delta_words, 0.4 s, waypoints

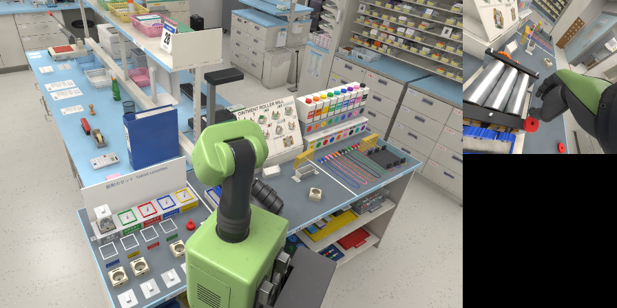R 94 1064 1189, 4 100 -2, 94 -4 35, 29, tips 23 28 124, 24 72 125, 6 72 125, -10 41 65. Base. Camera 1209, 3 58 81, 100 -5 0

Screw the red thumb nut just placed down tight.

R left 23 down 1 near 13 tipaway 1 ccw 1 tipleft 1 open 7t486492500i500500500m500499500r500500500 B500500500
